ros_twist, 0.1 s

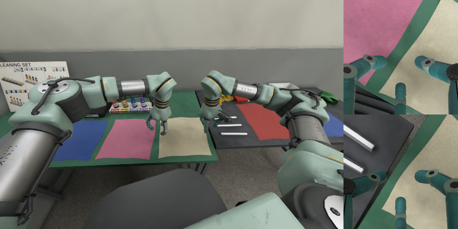R 417 -319 65, -3 -13 -99, 24 96 -14, 48, tips 0 -32 147, 28 16 147, -28 16 147. L 476 -75 67, 3 14 -99, 72 -69 -7, 48, tips 0 32 147, 28 -16 147, -28 -16 146. Base. Head -17 43. Camera 105 -27 506, 70 -22 -69, -30 -96 0

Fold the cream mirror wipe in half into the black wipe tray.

right_twist: {linear: {x: 0.002, y: 0.002, z: -0.038}, angular: {x: 0.00, y: 0.00, z: 0.00}}
right_gripper: {position: 0.048}
right_thumb: {thumb_x: 0.000, thumb_y: 0.000, thumb_z: 0.000}
right_index: {index_x: 0.000, index_y: 0.000, index_z: 0.000}
right_middle: {middle_x: 0.000, middle_y: 0.000, middle_z: 0.000}
left_twist: {linear: {x: 0.001, y: -0.004, z: -0.037}, angular: {x: 0.00, y: 0.00, z: 0.00}}
left_gripper: {position: 0.048}
left_thumb: {thumb_x: 0.000, thumb_y: 0.000, thumb_z: 0.000}
left_index: {index_x: 0.000, index_y: 0.000, index_z: 0.000}
left_middle: {middle_x: 0.000, middle_y: 0.000, middle_z: 0.000}
cmd_vel: {linear: {x: 0.000, y: 0.000}, angular: {z: 0.00}}
head: {pan: 0.00, tilt: 0.00}
